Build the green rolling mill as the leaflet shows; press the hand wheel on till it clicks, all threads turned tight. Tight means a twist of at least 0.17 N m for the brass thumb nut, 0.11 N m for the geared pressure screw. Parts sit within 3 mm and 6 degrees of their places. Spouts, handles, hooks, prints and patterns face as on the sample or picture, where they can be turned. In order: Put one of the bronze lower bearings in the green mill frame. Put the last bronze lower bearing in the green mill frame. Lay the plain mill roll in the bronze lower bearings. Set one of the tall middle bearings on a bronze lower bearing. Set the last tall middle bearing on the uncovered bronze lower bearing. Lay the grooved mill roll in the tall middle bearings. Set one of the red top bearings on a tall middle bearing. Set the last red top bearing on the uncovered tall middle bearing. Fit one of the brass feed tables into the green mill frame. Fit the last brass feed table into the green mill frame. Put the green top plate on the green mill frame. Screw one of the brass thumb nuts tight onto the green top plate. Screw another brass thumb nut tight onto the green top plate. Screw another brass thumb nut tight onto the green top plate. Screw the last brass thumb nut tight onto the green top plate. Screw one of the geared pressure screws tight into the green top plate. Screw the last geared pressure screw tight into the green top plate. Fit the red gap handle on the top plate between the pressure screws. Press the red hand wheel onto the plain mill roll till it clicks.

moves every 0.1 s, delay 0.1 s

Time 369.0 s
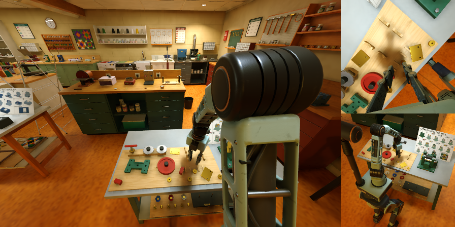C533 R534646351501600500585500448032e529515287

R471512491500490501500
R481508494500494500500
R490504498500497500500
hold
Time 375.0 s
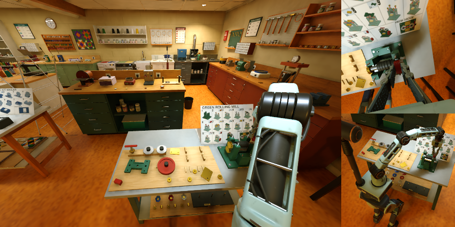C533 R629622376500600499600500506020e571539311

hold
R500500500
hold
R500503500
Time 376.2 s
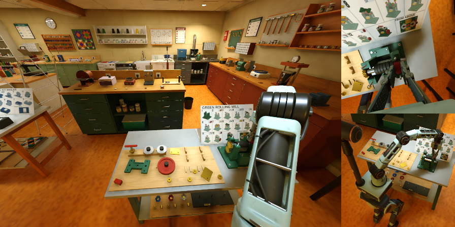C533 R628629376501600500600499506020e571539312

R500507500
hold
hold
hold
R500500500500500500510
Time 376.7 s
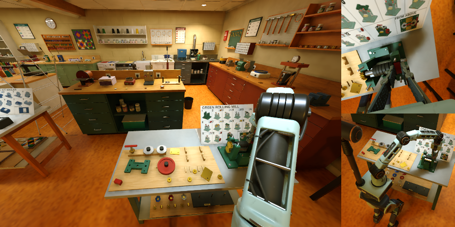C533 R628631376501600500600499506020e571540312

R500500500500500500508
hold
hold
R500497500
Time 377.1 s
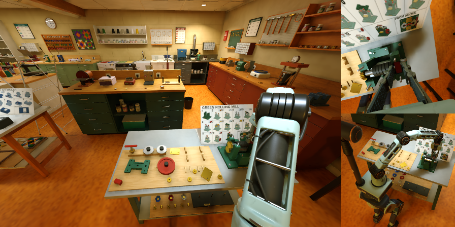C533 R628631376501600500600499506028e571540312

R500491500
R498482499
R493473498500499500500
R480475496500496500504
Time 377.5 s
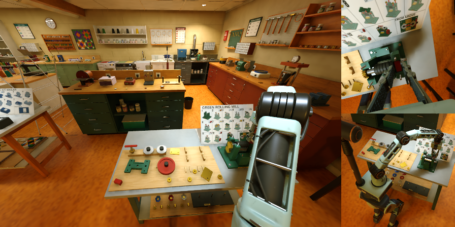C533 R628627376501600500600499506028e571539311

R463485492500493500500
R452496489500491500500
R448499488500491500500
R447500487499491501500
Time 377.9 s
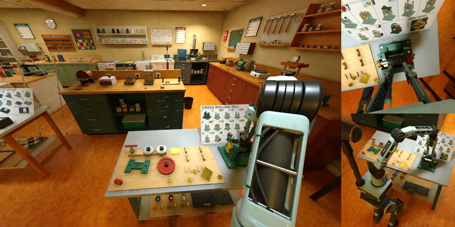C533 R614620373501600500599499516032e562529304

R447501487499490501500
R448503488499490500500
R448507488499491500500
R447510488500491501500
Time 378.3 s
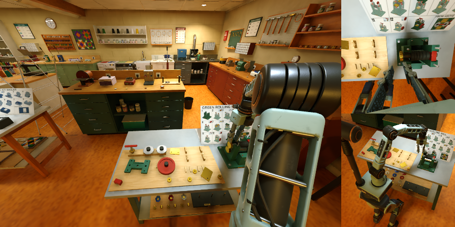C533 R591621368501600500595499530032e551520295

R448511488500491501500
R449510488499491500500
R449510489499491501500
R449510488500491501500
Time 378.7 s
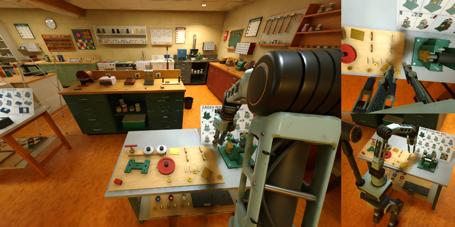C533 R567625362501600500590499543032e543515287

R448511488500491501500
R447511488500490500500
R448510488500490500500
R449510488499491501500
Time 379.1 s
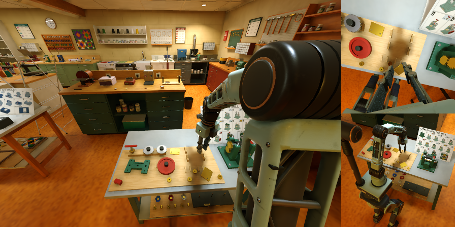C533 R547629358501600500584499554032e538513283

R449510488499491501500
R448511488500491501500
R448510488500491501500e484502500
R448510488500491501500
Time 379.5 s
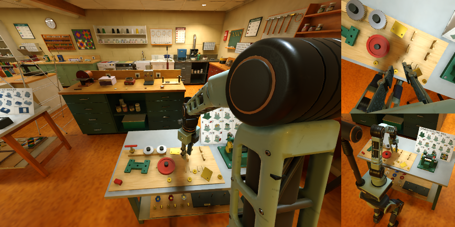C533 R522634352501600500575499567032e533513281

R448511488500491500500
R449511488500491500500
R448511488500490501500
R449510488500491501500
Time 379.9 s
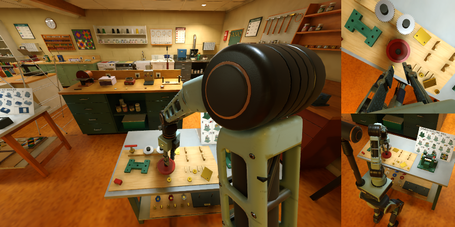C533 R499639347501600500564499577032e525514283

R449510488500491501500
R449510488500491501500
R448510488500491501500
R448511488500490501500
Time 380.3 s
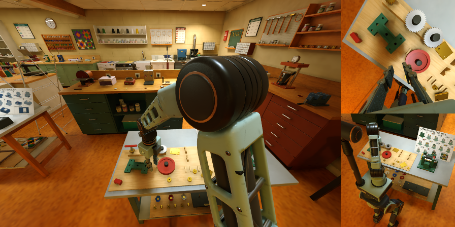C533 R476644342501600500553499585032e517518287

R448511488500490501500
R448510488500491501500
R449510488500491500500
R450510488500491500500
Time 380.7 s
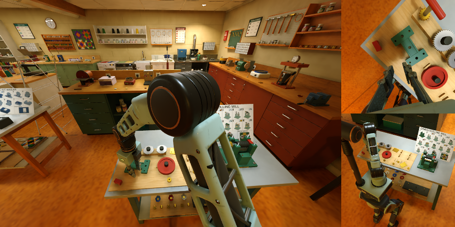C533 R453648337501600500540500592032e506524292

R456509490500492501500
R464507492500494501500
R476505495500496501500
R487503497500497501500
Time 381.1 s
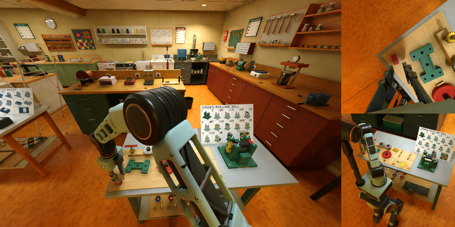C533 R434652332501600500529500596032e494531294

hold
hold
hold
R499505501
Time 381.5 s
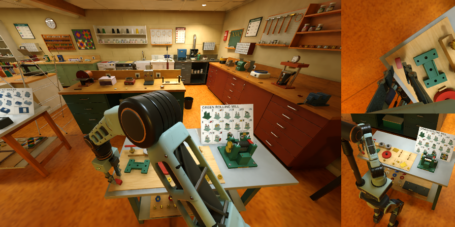C533 R430653331500600500526500596032e493533295

R498510503
R499514503
R500515502
R500512501
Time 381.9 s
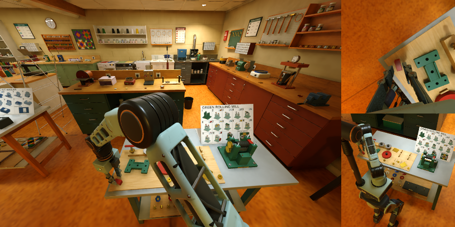C533 R430656332500600500526500596032e491535296

R499507500
hold
hold
R501500500500501500479
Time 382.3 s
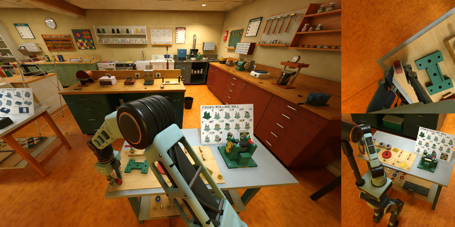C533 R430660332500600500526500596032e490537297

hold
R500501500
hold
hold
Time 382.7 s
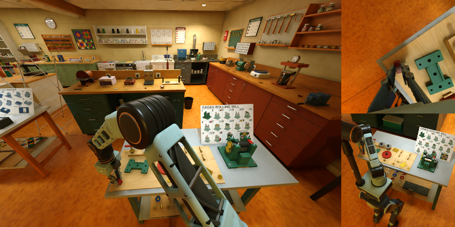C533 R430660333500600500527500596020e490536297

hold
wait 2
R501494500
R503487501
R513479503500502500500
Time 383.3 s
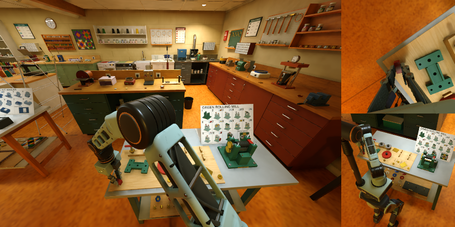C533 R430660332500600500527500596020e490536297

R525475506500505500500
R539478511500508500500
R549484513500510500500
R553488513500511500500
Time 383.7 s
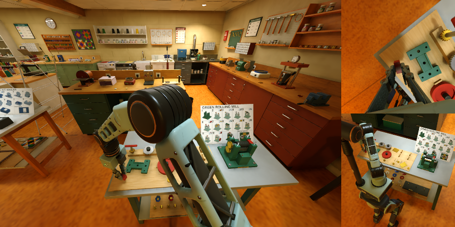C533 R440650335500600500534500594020e499528294

R552488513500511499500
R551488513499511499500
R552488513500511499500
R552488513500511499500
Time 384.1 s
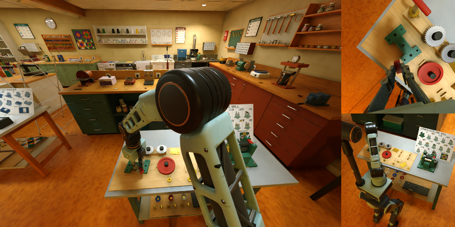C533 R464645341500600500549500587020e512521290

R552488513500511499500
R552488514500510499500
R552488513500510500500
R553488513500511500500
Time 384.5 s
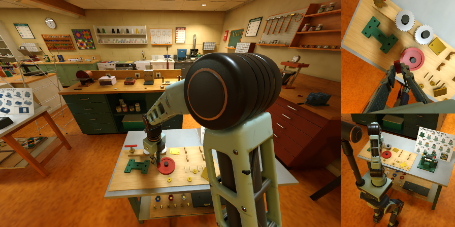C533 R484640345500600500561500579020e522516286

R552488513500511499500
R552488513499511499500
R552488513500511499500
R552488513500510499500
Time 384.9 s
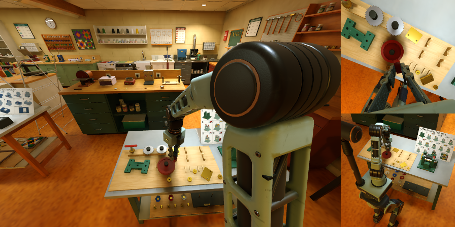C533 R507635351500600500574500568020e530513283

R553487514500511499500
R551488514500511500500
R553488513500511500500
R552488513500510499500
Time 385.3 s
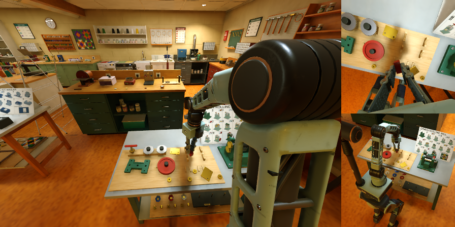C533 R530630357500600500584500554020e536513282

R552488513500510499500e507503508
R551488513500511499500
R551488514501511499500
R552489513501511499500
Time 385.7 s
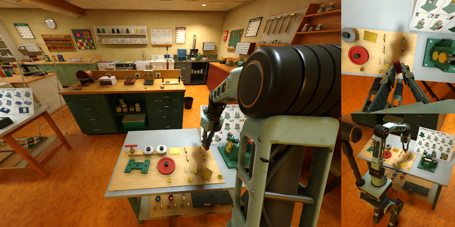C533 R556624363500600499592500538020e540514286

R553488513500511500500
R553488513500511500500
R552488513500510499500
R551488513500510499500
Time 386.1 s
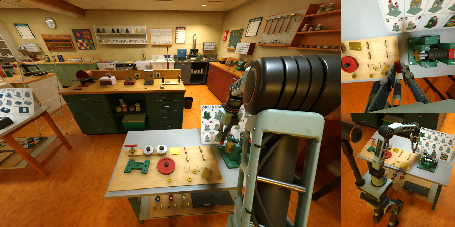C533 R579619369499600499598501522020e546518293

R547492512501510499500
R537503509501508500500
R524513506500505500500
R512516503
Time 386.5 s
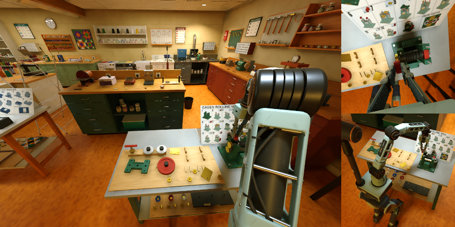C533 R599616374500600500600500508020e554524301

R503514501
R500508500501500499500
hold
hold
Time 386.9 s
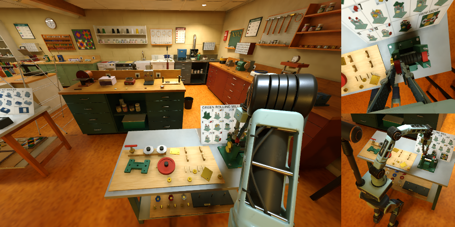C533 R602622374500600500600500506020e556527304

R500502500
R500506501
R499507501
R499506500
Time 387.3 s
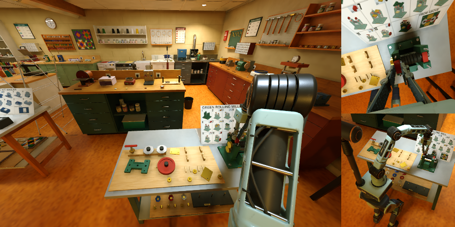C533 R602623375500600500600500506020e556527304

R500505500
R500506500
R500509500
R500512500
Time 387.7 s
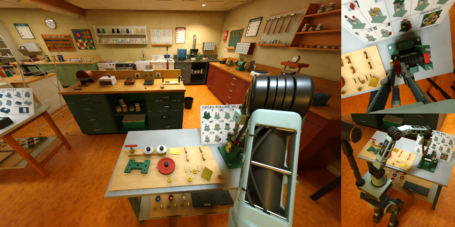C533 R602626375500600500600500506020e556527305

R500511500
R500507500
hold
hold
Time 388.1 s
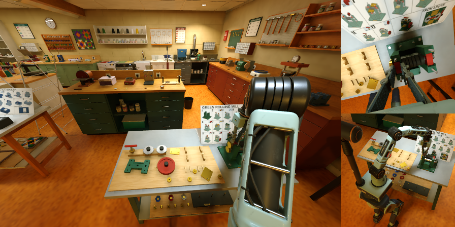C533 R602630375500600500600500506020e557528306

hold
R500500500500500500510
R500500500500500500508
hold
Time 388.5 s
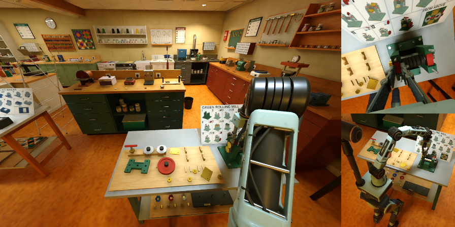C533 R602631375500600500600500506022e557529306

hold
R500497500
R500490500
R499481499500501500500
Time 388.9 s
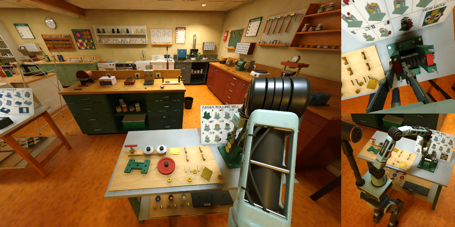C533 R602630375500600500600500506028e557528306

R497473497500504500500
R492475493500512501540
R486486488500522502540
R481496485501529502540
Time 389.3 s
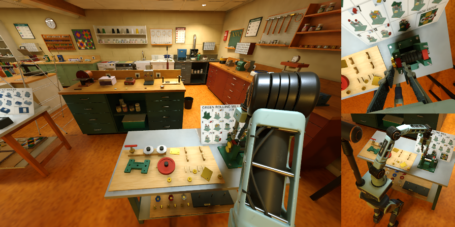C533 R601620373500600500600500497029e555525302

R479500484501532502540
R479505483500532503531
R480513483499531504500
R479520483498532504500
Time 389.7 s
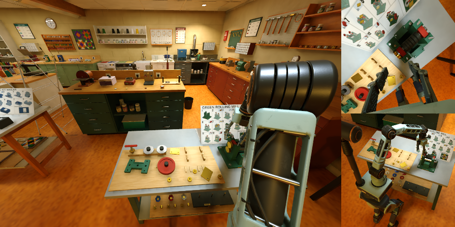C533 R592620366498600502588503453077e549520295

R479523484498532504500
R478524484498532504500
R479524483498531504500e489498498
R479524483498532504500
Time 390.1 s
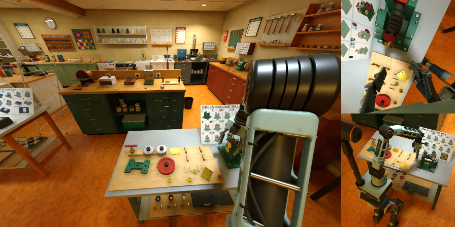C533 R583630359493600502555506417080e545518293

R479524483498532504500
R479524482498532504500
R479524483498531504500
R479524484498532504500
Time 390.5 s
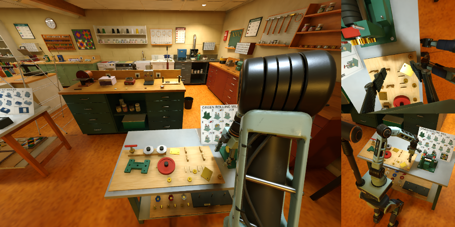C533 R573641352489599504510505401080e541517292

R480523484499532504500
R481521485499529503500
R483519486498525503500
R487515489498519502500
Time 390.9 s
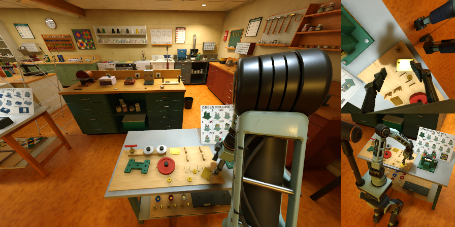C533 R565650345487599508467503406080e538517291

R492510493499513502500
R496505496500507501500
hold
hold
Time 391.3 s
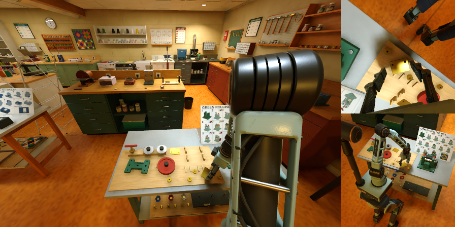C533 R560656341486599510443500418080e537517292

R499505500
R498511499500499501500
R497516500
R498517500
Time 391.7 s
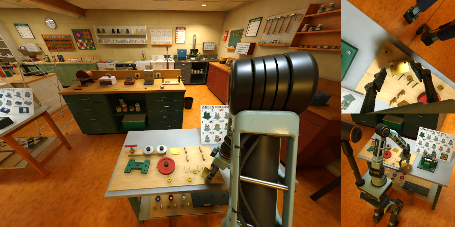C533 R560658341486598510443500417080e538518293

R498512500
R499506500
R500503500
hold
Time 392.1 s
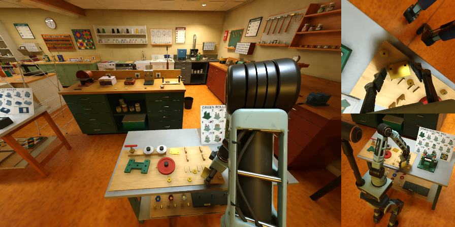C533 R559663341485598510444500417080e539520298

hold
R500500500500500500478
hold
hold
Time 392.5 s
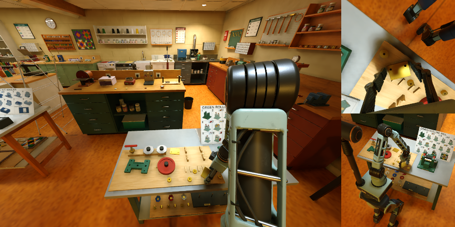C533 R559664341485598510444500417077e539520298

hold
hold
hold
hold
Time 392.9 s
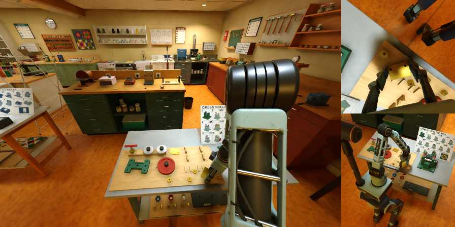C533 R559664341485598510444500417067e539520298

hold
R500493501
R501485502500498500500
R505476505501494500500
R510469509501488500500
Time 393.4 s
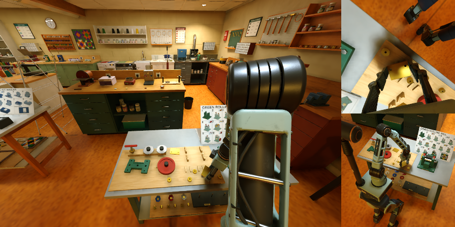C533 R559660342485598510446500416067e538519296

R518466516501480499500
R524470521502473498500
R527471525502469498500
R527470525502468499500
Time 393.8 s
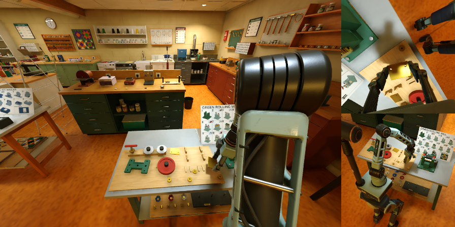C533 R568646349484599506477503403067e540517292

R527470525503468499500
R527470525503468498500
R528469525503468498500
R528469526503468498500
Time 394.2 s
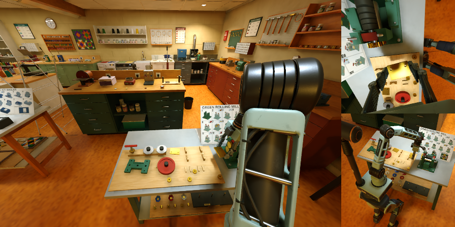C533 R580632360484599501527505404067e545520296

R528470525503468498500
R528472525503468498500
R528481526503468497500
R528492526503468496500
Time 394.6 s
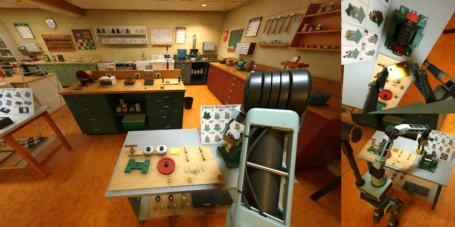C533 R593619371487599497569507428067e552525303

R528499526504468496500
R528501526504469496500
R528501526504468495500
R527503525503469495500
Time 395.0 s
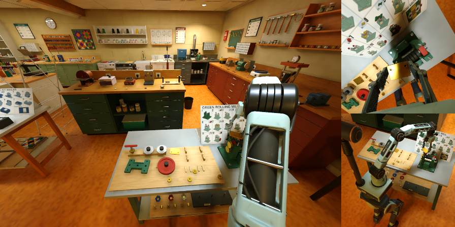C533 R605619382494600497595505469067e560534311

R523506520503474496500
R517510516503480497500
R510516509502488498500
R503523504
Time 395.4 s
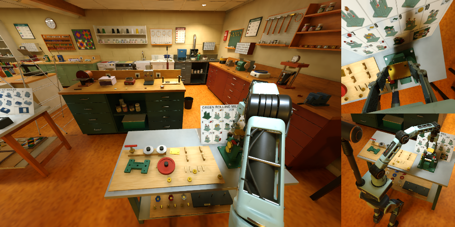C533 R614623391499600499600501505067e567543317

R500527500500500499500e496504505
R500526500e496504505
R500521500e499504504
R500515500e500504503
